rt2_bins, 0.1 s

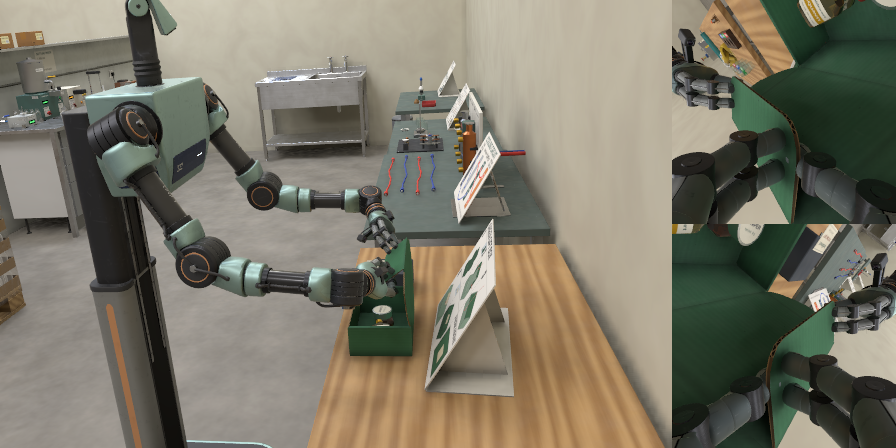R 621 -94 985, 30 90 -30, -56 42 71, 0, tips 0 -10 145, 12 6 146, -12 6 145. L 620 89 984, 32 -90 -30, 55 44 -71, 0, tips 0 9 146, 12 -7 146, -12 -6 146. Base. Camera 733 -1478 1599, -16 93 -32, 99 14 -7

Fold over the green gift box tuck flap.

0 126 128 132 136 153 120 255 128 128 128 128 128 128 128 128 128 127 128 132 120 152 136 254 128 128 128 128 128 128 128 128 128 128 128 128
